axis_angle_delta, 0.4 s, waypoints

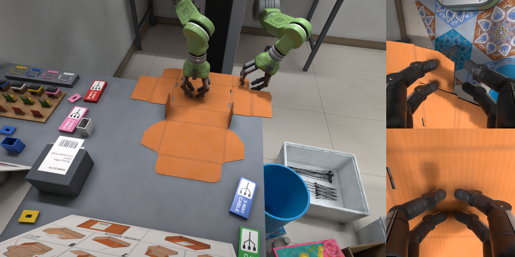R 522 -30 15, 0 0 -100, 0 100 0, 10, tips 19 -13 144, 18 13 144, -18 13 144, -18 -13 144. L 415 177 7, 0 -42 -91, 0 91 -42, 36, tips 18 26 147, 18 -26 146, -18 -26 147, -18 26 146. Base. Camera 1183 46 634, -61 -7 -79, -16 99 3

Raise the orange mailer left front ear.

right position: -0.2 -0.2 -0.9; rotation: 0.40 0.87 -0.30 0.3; gripper: 3.8; thumb: -0.1 -1.8 0.6; index: 0.0 1.2 0.4; middle: 0.0 1.2 0.3; ring: 0.0 -1.2 0.4
left position: 0.1 -0.5 0.0; rotation: -0.45 0.49 0.74 0.1; gripper: 3.6; thumb: 0.0 0.0 0.0; index: 0.0 0.1 0.0; middle: 0.0 0.0 0.0; ring: 0.0 -0.1 0.0
base: 0.0 0.0 0.0
